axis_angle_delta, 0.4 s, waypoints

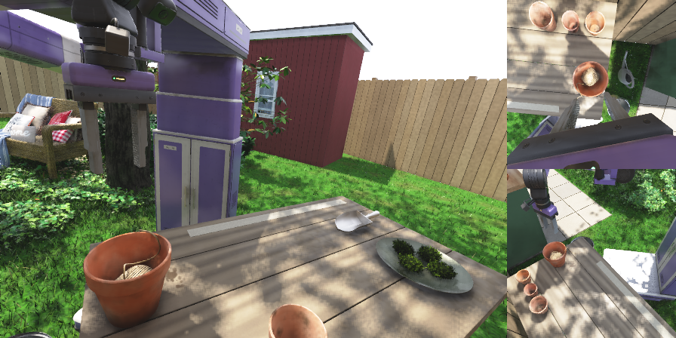R 656 345 291, 0 0 -100, 90 -44 0, 55. Camera 964 645 415, -93 -22 -30, -26 96 9

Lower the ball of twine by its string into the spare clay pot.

position: -1.6 -1.7 4.8; rotation: 0.09 -1.00 -0.02 0.1
